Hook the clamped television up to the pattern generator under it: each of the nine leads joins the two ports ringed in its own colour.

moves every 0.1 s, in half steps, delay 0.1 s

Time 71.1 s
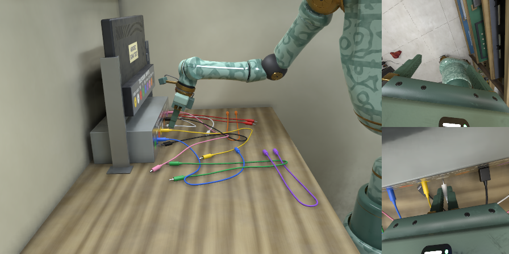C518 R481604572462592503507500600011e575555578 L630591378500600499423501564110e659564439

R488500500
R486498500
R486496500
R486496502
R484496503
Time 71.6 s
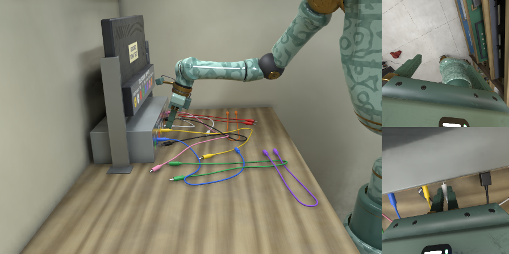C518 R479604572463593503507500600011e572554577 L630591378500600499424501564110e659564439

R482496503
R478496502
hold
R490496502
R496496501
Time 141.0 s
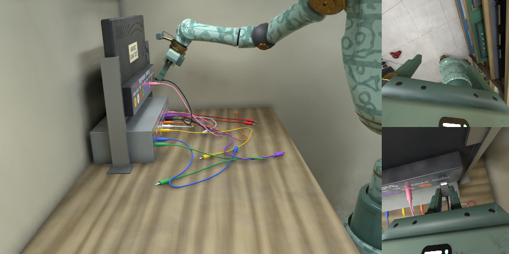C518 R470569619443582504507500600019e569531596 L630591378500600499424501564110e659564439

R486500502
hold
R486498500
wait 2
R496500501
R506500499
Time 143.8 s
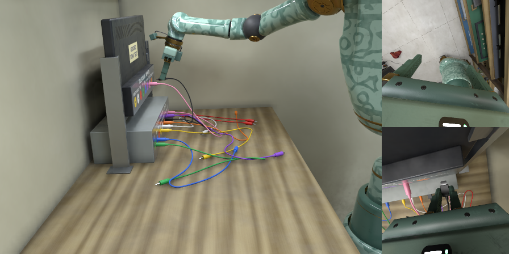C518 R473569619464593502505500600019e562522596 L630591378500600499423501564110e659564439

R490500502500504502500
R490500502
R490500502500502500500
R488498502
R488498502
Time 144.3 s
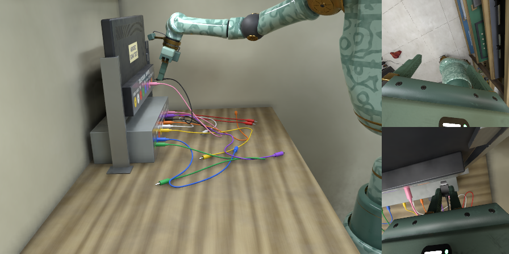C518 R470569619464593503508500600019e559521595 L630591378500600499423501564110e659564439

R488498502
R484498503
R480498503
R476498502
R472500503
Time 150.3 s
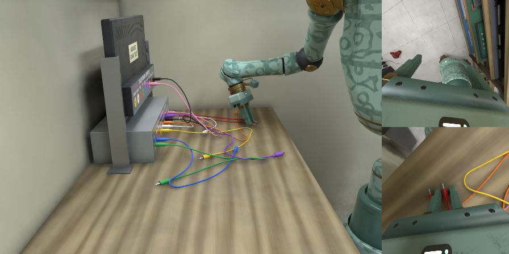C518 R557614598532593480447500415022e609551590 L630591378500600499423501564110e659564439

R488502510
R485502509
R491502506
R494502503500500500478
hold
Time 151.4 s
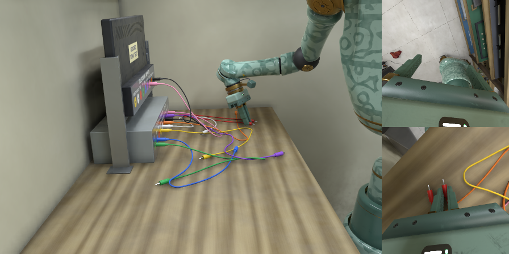C518 R555614599532593480447500415011e606551591 L630591378500600499423501564110e659564439

R478430479500526500500e504458534
R468422467498548500500e500454536
R455424459498566500500e496454535
R448432454498574500500e494462527
R441442449498578500500e495474517
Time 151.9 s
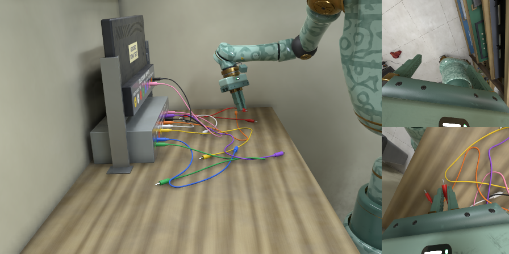C518 R547596592522593471420501440011e606541599 L630591378500600499423501564110e659564439

R441454447498580500500e495488507
R438466445498580500500e496502499
R436474446498580502500e495512493
R436482446500580502500e492518489
R435490448500580500500e488522486
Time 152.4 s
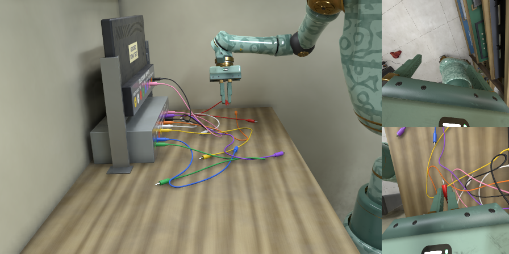C518 R531586578497593463400500508011e605539601 L630591378500600499423501564110e659564439

R432500446498580502500e481528481
R433508448498580502500e476530478
R431514449500580502500e469534473
R431520449500578502500e458536466
R429528451500576502500e451540460
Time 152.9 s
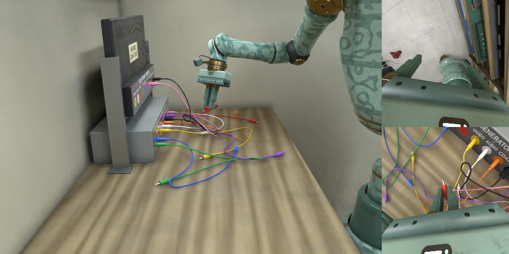C518 R513587564472592474430500572011e599545596 L630591378500600499423501564110e659564439

R427534453500576502500e443542453
R426542456500574500500e436542442
R424546460500572500500e432542432
R427546465502562502500
R433542475502550502500
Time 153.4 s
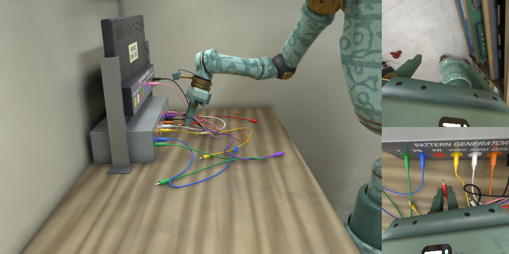C518 R494598552462592496489500599011e583556582 L630591378500600499424501564110e659564439

R445534485500530502500
R456524493
R476512500
R492504501
R500502500
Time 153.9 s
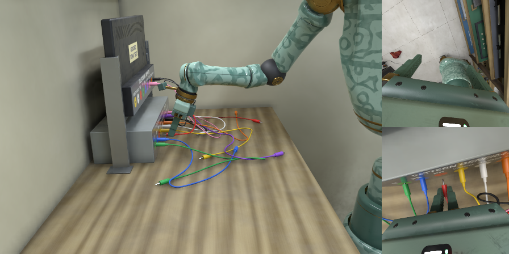C518 R482604549461592503507500600011e572559571 L630591378500600499423501564110e659564439

hold
R500500500
hold
hold
hold
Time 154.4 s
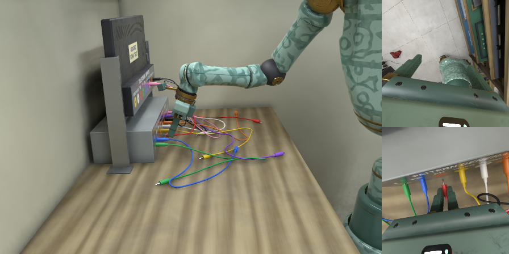C518 R482604549461592503507500600011e572559571 L630591378500600499423501564110e659564439

hold
hold
R498498500500500498500
R494496499499502496500
R491496497
R490498500
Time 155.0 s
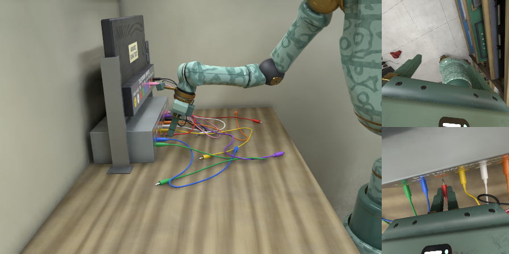C518 R481604549463593503508500600011e570558571 L630591378500600499423501564110e659564439

R490498502
R490498502
R490498502
R490498500
R488500502
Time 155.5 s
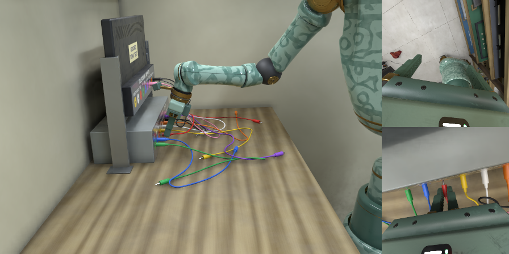C518 R479604549463593503507500600011e568557570 L630591378500600499423501564110e659564439

R488500502
R488500502
R486500502
R482500503
R480500503
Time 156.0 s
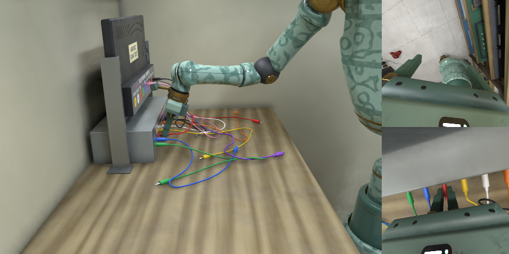C518 R477604549464593503507500600011e565556569 L630591378500600499423501564110e659564439

R478500504
R476500504
R478500504
R484500503
R490500504
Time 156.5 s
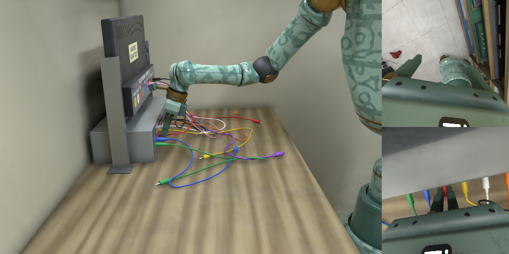C518 R476604549465593503507500600011e564556568 L631591378500600499423501564110e659564439

hold
hold
R498500500500500500500
hold
hold
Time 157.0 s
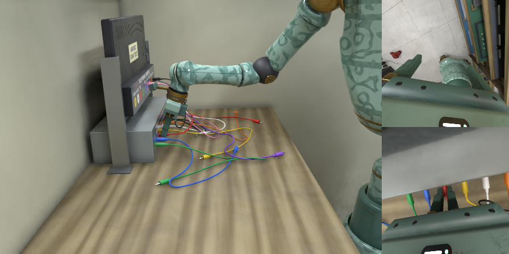C518 R476604549464593503507500600011e565556569 L630591378500600499423501564110e659564439

hold
hold
R500500500
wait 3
R500500500500500500512
hold
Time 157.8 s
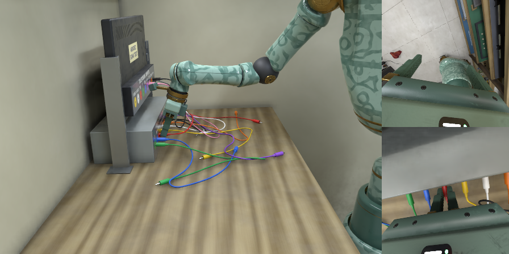C518 R476604549464593503507500600011e565556569 L630591378500600499423501564110e659564439

hold
hold
R504492499
R514478498500502502500
R529464491
R546454474500500502500
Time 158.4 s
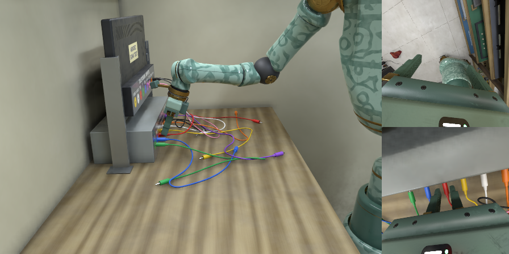C518 R478601549463593503508500600023e566557569 L630591378501600499423501564110e659564439

R551450453
R543458430
R520476416500500502500
R488504417
R465524435
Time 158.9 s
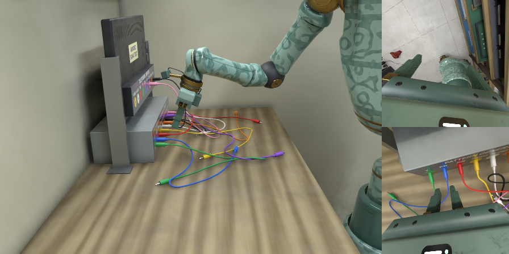C518 R487592533461592503508499600023e569560567 L630591378500600499423501564110e659564439

R458530466
R464526490
R482514499
R494504499
hold
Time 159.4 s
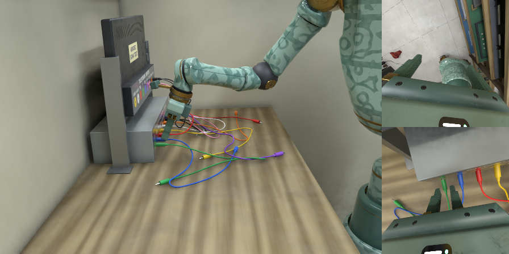C518 R479598526462592503507499600023e562559559 L630591378500600499423501564110e659564439

hold
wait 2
R500508500498502498500
R498516500
R494522501500500498500
R490520502
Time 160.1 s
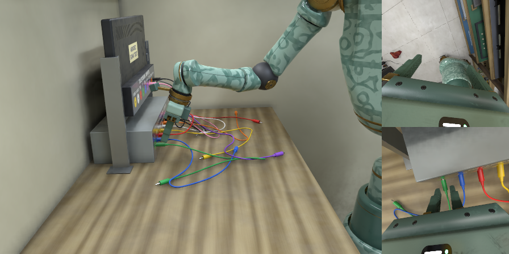C518 R478600526462593503508500600023e562559559 L630591378500600499423501564110e659564439

R490516502
R492510501
R496506501
R498502500
hold
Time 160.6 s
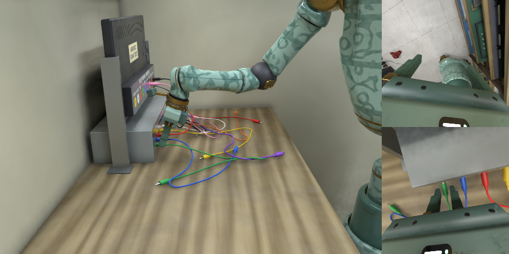C518 R476604526463593503508500600023e561559558 L630591378500600499423501564110e659564439

hold
R500500500500500500477
hold
R500498502
hold
hold
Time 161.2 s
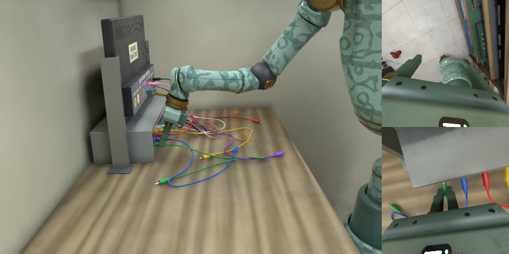C518 R476604526463593503508500600011e561559558 L630591378500600499423501564110e659564439

hold
R499500504
R497500505
R493500505
R489500506
R485500507
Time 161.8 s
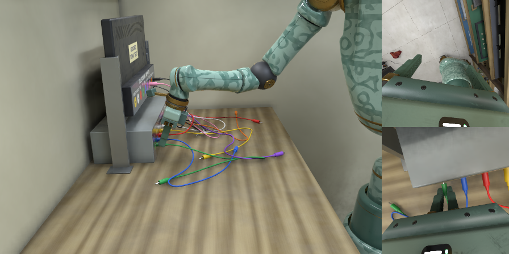C518 R476604526463593502507501600011e560559558 L630591378500600499423501564110e659564439

R481500507
R481500507
R479500508
hold
R485500507
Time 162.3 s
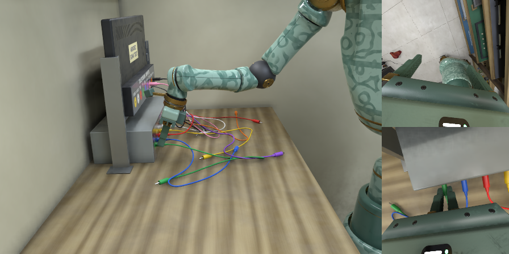C518 R475604526465594502507501600011e559558557 L631591378500600499423501564110e659564439

R489500506
R493500507
hold
hold
R498500502500500500500
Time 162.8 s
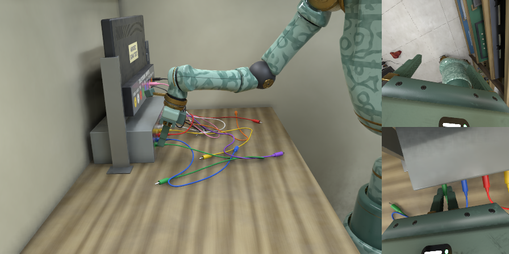C518 R475604526464593502507501600011e560558557 L630591378500600499423501564110e659564439

hold
hold
hold
R500500500500500500500
hold
hold
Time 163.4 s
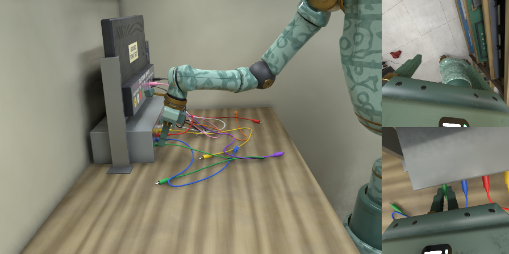C518 R475604526464593501506501600011e560558558 L630591378500600499424501564110e659564439

hold
hold
R500500500500500500512
hold
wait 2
R509492503500502502500
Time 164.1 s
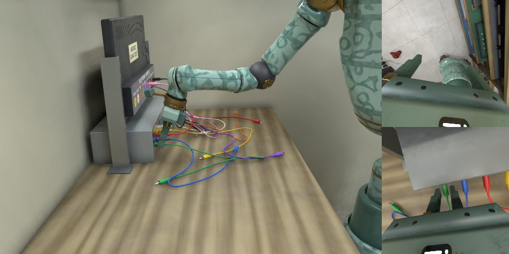C518 R475604526464593501506501600023e560558557 L630591378500600499423501564110e659564439

R523480506503504504500
R545466513503498504500
R569456523500486502500
R583454537500472500492
R588456552502460498500
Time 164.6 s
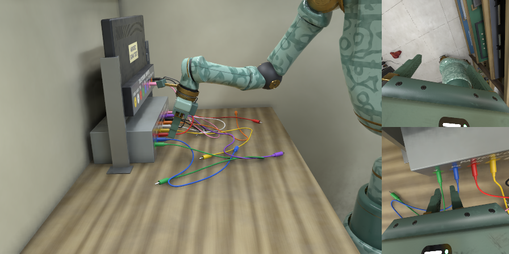C518 R488595531462592499498500600015e570560568 L630591378500600499423501564110e659564439

R586462565502452498500
R581470574502448498500
R576476579502444500500e587470573
R573482583500442500500e589468560
R569486588500442500500e583466549
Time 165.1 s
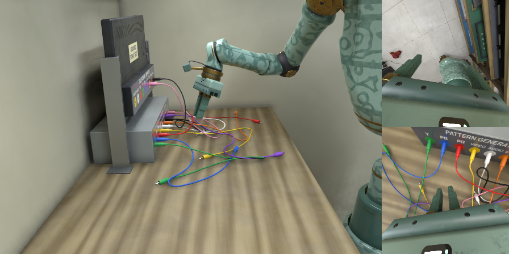C518 R509588550466592483453499588015e592553588 L630591378500600499423501564110e659564439

R566490590502440500500e574466540
R562496591502440500500e562468530
R558502594500438498500e551470524
R556510594500438498500e536474518
R554520594502438500500
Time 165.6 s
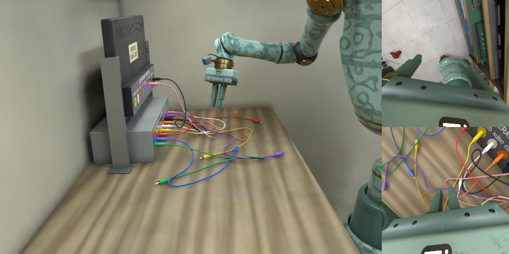C518 R523587572478593469417499555015e606546595 L630591378500600499423501564110e659564439

R545534590502440500500
R534552584502442500500
R521562565502454500500
R507562539502476500500e479526481
R499548518
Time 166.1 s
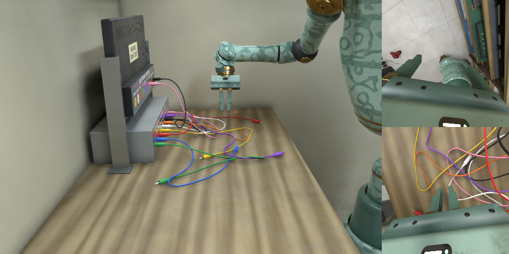C518 R532599592494593463401498511015e606544597 L630591378500600499423501564110e659564439

R497526505
R498508500
hold
hold
R500512502
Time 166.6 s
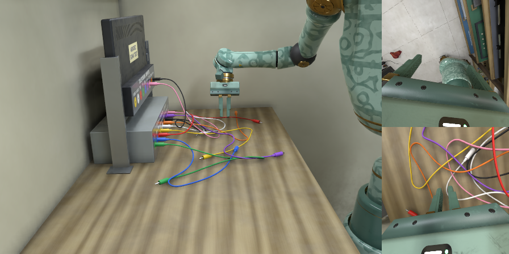C518 R532604594495593464401498510015e604547594 L630591378500600499423501564110e659564439

R501522504
R501528504
R499530504
R498528502
R500524500
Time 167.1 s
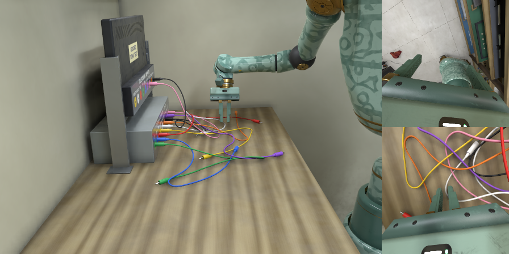C518 R532611595495593464401499510015e602550592 L630591378500600499423501564110e659564439

R500518500
R500512502
R500506500
hold
hold
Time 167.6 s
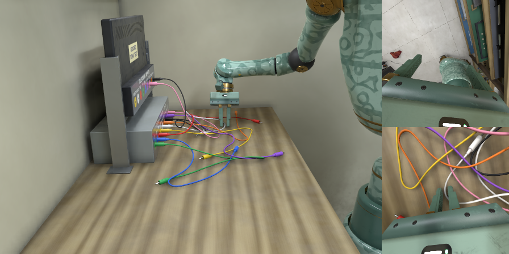C518 R532614595495593464401498510015e602552591 L630591378500600499423501564110e659564439

R500498500500500500485
hold
hold
hold
hold
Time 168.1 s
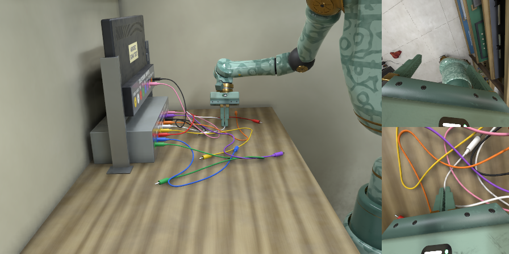C518 R532614595495593464401498510003e602552591 L630591378500600499423501564110e659564439

hold
R508498511
R518496523
R526492536502504500500e519496503
R530490546506510499500
R529490554510516498500
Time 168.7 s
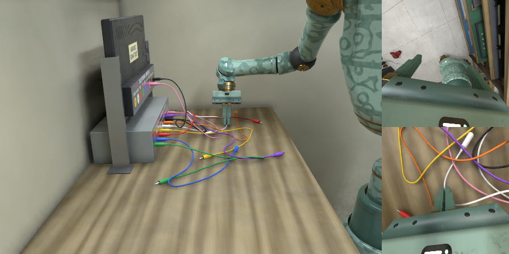C518 R535612600494593465401498512003e605550592 L630591378500600499423501564110e659564439

R528490556513520496500
R524490559515522495500
R520492560515522495500
R516494562513522496500
R514496561513520494500
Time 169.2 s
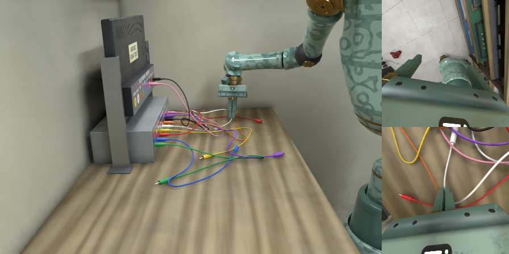C518 R542610615492597477405499530003e609547595 L630591378500600499423501564110e659564439

R509498555509514494500
R506498546506508497500
R504500536504504499500
R502500526
R500500514e489504498
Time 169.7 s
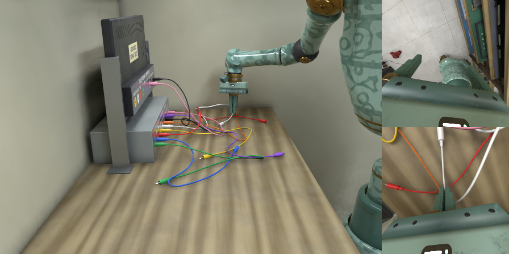C518 R543610628493598484408500539003e606544597 L630591378500600499423501564110e659564439

hold
R500500500
hold
hold
hold
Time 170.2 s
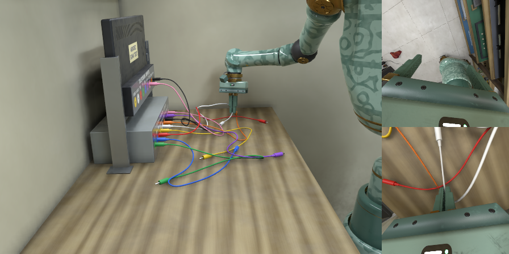C518 R543610629493599484408500539003e606545597 L630591378500600499423501564110e659564439

R509500505
R518500509
R520500513
R518498513
R513498508
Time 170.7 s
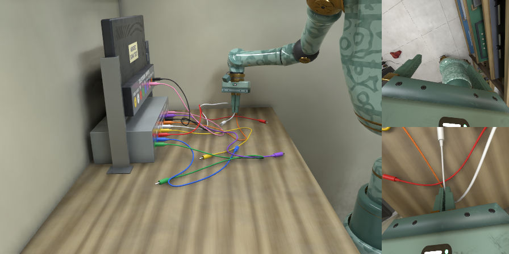C518 R546610631493598484408500539003e607544597 L630591378500600499423501564110e659564439

R509500505500500500520
hold
hold
hold
R500496500
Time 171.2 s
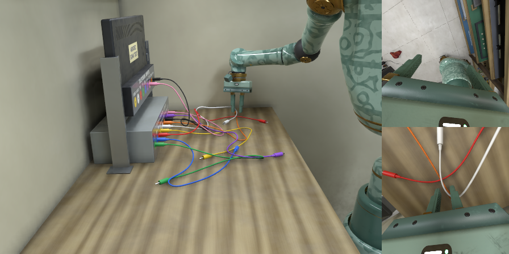C518 R548610632493598484408500539023e608544597 L630591378500600499423501564110e659564439

R500478498
R497458492
R486442478
R475436462498502500500
R461452438490506504500
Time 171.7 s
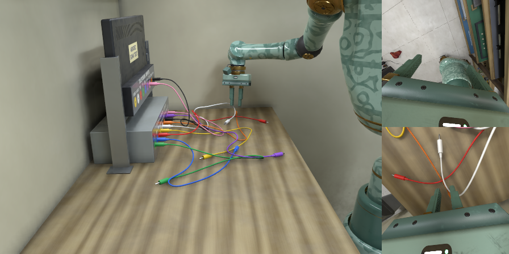C518 R546601629493599485408499539023e611541599 L630591378500600499423501564110e659564439

R450476421483512507500e493506497
R447504415477518510500e485530482
R450522421474520512500
R464534443480516511500
R481536469489508506500
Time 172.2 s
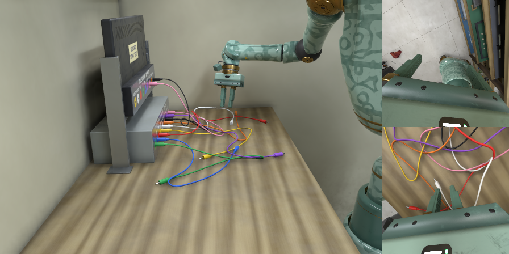C518 R533600608481593469415500552023e609546595 L630591378500600499423501564110e659564439

R492526487
hold
hold
hold
hold
R508502499500490502497
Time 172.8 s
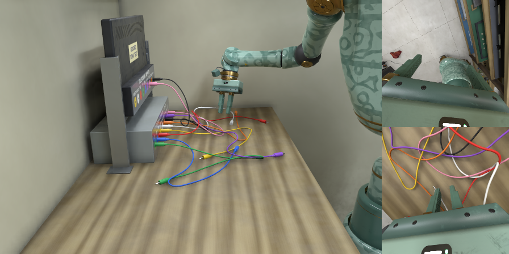C518 R532604606480593468415501553023e608548594 L630591378500600499423501564110e659564439

R517506495500480502500
R523512494500470500500
R525518494502466500500
R523526494502468500500
R519530495500476500500
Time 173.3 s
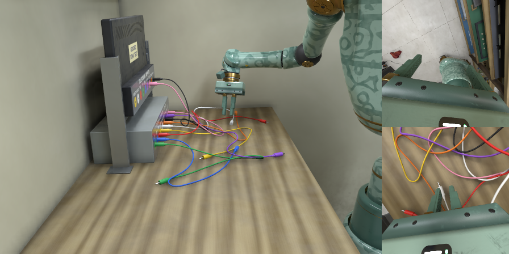C518 R536606605486593465407500536020e609548594 L630591378500600499423501564110e659564439

R512530496500486500500
R504528499
R500520500
R500512500
hold
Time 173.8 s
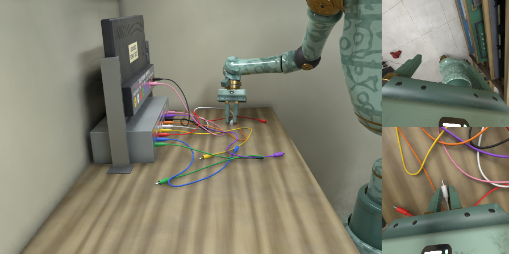C518 R539614605491593464403500524020e607550592 L630591378500600499423501564110e659564439

R500504502500500500480
hold
R500504500
hold
hold
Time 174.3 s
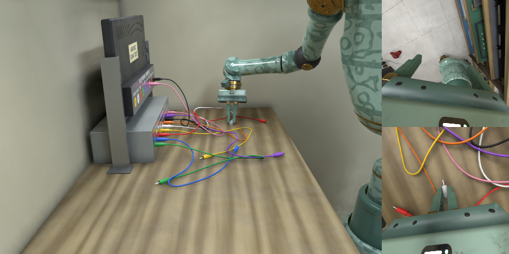C518 R539614605491593464403500524011e607550592 L630591378500600499423501564110e659564439

hold
R499478496500506500500e514498500
R500448490500516500500e531490505
R504424473500534500500
R505412455498552500500
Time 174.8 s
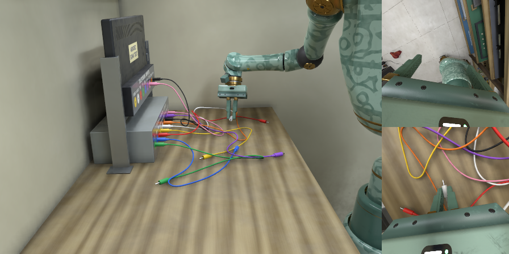C518 R539605602486593466407499536011e613548593 L630591378500600499423501564110e659564439

R499414435496564501500
R489420423496572503500e555490491
R476430415496574503500e533500489
R465438411498574500500e503504495
R452446409498570500500e470506505
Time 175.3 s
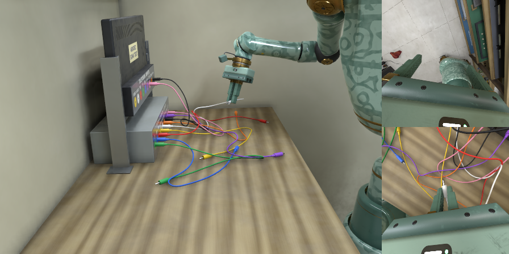C518 R536586585469592478441499580011e625546592 L630591378500600499423501564110e659564439

R443450410498568502500e438506514
R431456412498562502500e402502520
R419460414498558500500e370496522
R409464418498550500500e346486513
R402468423498540502500
